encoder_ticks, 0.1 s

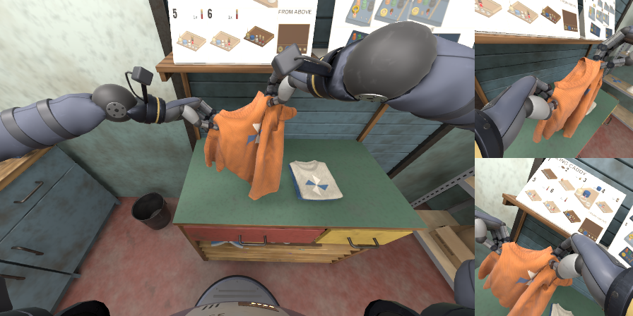R joints 105 48 -72 131 60 -79 79, 483 -80 1248, 37 26 -89, 90 14 42, 0, tips 15 47 121, 18 61 125, 4 58 125, -12 54 122, -27 55 109. L joints 99 59 -91 118 101 -31 52, 489 59 1168, -17 -73 -66, -94 33 -12, 0, tips 15 -52 119, 23 -59 126, 4 -58 125, -12 -51 122, -28 -54 109. Torso joints 721. Base. Head 0 47. Camera 130 0 1432, 68 0 -73, 0 -100 0
3244,2592,1232,3542,2731,1146,2948,0,15,47,121,18,61,125,4,58,125,-12,54,122,-27,55,109,3174,2724,1016,3394,3196,1691,2642,0,15,-52,119,23,-59,126,4,-58,125,-12,-51,122,-28,-54,109,721,0,0,2048,2047,2582

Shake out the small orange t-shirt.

3238,2601,1234,3551,2722,1146,2968,0,20,75,104,20,38,116,5,47,120,-12,54,122,-27,55,109,3261,2728,967,3435,3064,1671,2781,0,20,-76,104,19,-36,116,5,-48,120,-13,-52,122,-27,-54,109,722,0,0,2048,2046,2582
